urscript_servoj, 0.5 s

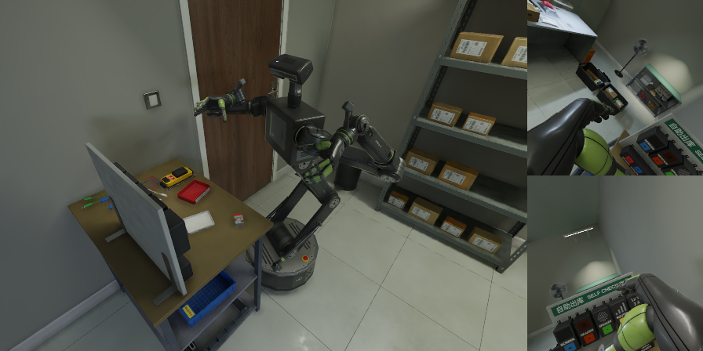R joints 77 37 -47 143 -149 82 -62, 411 -18 467, 44 83 -35, 87 -29 39, 96, tips 15 -12 123, 21 106 124, 4 106 125, -13 107 122, -28 104 102. L joints 103 133 -45 137 100 -72 111, 249 438 474, 85 -39 -34, -34 -92 21, 96, tips 15 12 123, 21 -106 124, 4 -106 125, -13 -107 122, -28 -104 102. Torso joints 420. Base. Camera 655 975 909, -36 -72 -60, -90 43 3
servoj([1.3489, 0.6462, -0.8166, 2.4921, -2.5964, 1.4297, -1.0778]) # right
rq_move(0) # right
set_thumb([0.015, -0.012, 0.123]) # right
set_index([0.021, 0.106, 0.124]) # right
set_middle([0.004, 0.106, 0.125]) # right
set_ring([-0.013, 0.107, 0.122]) # right
set_little([-0.028, 0.104, 0.102]) # right
servoj([1.8060, 2.3209, -0.7908, 2.3849, 1.7526, -1.2508, 1.9440]) # left
rq_move(0) # left
set_thumb([0.015, 0.012, 0.123]) # left
set_index([0.021, -0.106, 0.124]) # left
set_middle([0.004, -0.106, 0.125]) # left
set_ring([-0.013, -0.107, 0.122]) # left
set_little([-0.028, -0.104, 0.102]) # left
set_torso([0.420])
set_base([0.000, 0.000, 0.0000])

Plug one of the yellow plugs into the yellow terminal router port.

servoj([1.3515, 0.6426, -0.8184, 2.4929, -2.5978, 1.4347, -1.0765]) # right
servoj([1.8084, 2.3230, -0.7934, 2.3830, 1.7544, -1.2507, 1.9393]) # left
set_base([0.042, -0.055, 0.0995])
